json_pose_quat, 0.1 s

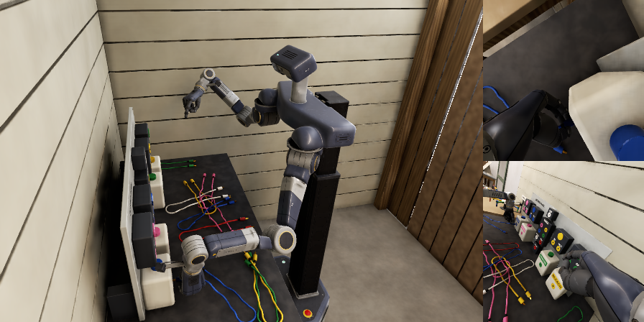R 406 -428 333, 12 32 -94, 76 58 30, 0, tips 33 78 94, 29 110 121, 6 41 64, -10 38 59, -22 37 54. L 551 361 62, 17 -77 -62, 8 -61 79, 9, tips 14 -33 124, 24 -57 126, 7 -56 125, -10 -43 56, -22 -42 51. Base. Camera 567 1184 1014, -22 -83 -51, -97 24 2
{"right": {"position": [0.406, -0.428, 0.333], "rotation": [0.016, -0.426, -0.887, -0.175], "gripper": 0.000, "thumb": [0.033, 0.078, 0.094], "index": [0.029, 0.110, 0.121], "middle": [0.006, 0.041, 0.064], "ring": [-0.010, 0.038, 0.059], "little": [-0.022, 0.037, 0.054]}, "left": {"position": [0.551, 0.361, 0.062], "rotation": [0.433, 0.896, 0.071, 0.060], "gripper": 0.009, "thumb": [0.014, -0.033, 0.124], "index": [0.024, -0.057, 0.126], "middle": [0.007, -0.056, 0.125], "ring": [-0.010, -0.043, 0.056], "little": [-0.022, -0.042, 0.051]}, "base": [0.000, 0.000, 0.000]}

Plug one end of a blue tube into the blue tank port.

{"right": {"position": [0.407, -0.428, 0.333], "rotation": [0.017, -0.426, -0.887, -0.175], "thumb": [0.033, 0.079, 0.095]}, "left": {"position": [0.555, 0.361, 0.065], "rotation": [0.435, 0.897, 0.072, 0.039], "gripper": 0.000, "thumb": [0.017, -0.053, 0.117], "index": [0.022, -0.046, 0.122], "middle": [0.006, -0.047, 0.120], "ring": [-0.010, -0.043, 0.055], "little": [-0.021, -0.042, 0.051]}}
